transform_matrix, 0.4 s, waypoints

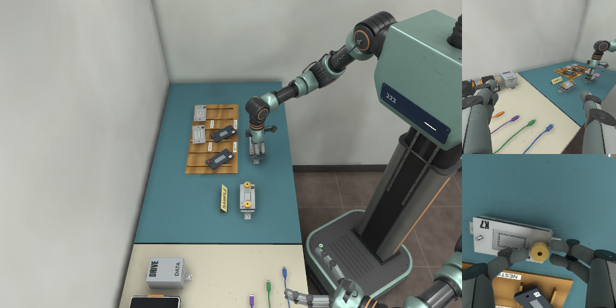R 373 -414 36, 0 0 -100, 26 96 0, 28, tips 0 -23 130, 12 22 131, -12 23 131. L 573 163 225, 37 -91 -18, -93 -38 0, 126, tips 0 75 145, 12 -74 147, -12 -74 147. Base. Camera 878 389 1095, -29 -60 -75, -88 47 -4
right matrix: -0.965 0.263 -0.001 0.373 0.263 0.965 0.000 -0.414 0.001 -0.001 -1.000 0.036; gripper: 0.028; thumb: 0.000 -0.023 0.130; index: 0.012 0.022 0.131; middle: -0.012 0.023 0.131
left matrix: 0.069 -0.926 0.370 0.573 -0.171 -0.377 -0.910 0.163 0.983 0.000 -0.185 0.225; gripper: 0.126; thumb: 0.000 0.075 0.145; index: 0.012 -0.074 0.147; middle: -0.012 -0.074 0.147
base: 0.000 0.000 0.000

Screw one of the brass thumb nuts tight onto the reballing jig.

right matrix: -0.789 -0.615 -0.003 0.374 -0.615 0.789 -0.001 -0.415 0.002 0.001 -1.000 0.036; gripper: 0.027; thumb: 0.000 -0.023 0.129; index: 0.012 0.022 0.130; middle: -0.012 0.022 0.131
left matrix: 0.069 -0.926 0.370 0.573 -0.171 -0.377 -0.910 0.163 0.983 -0.001 -0.184 0.225
base: 0.000 0.000 0.001
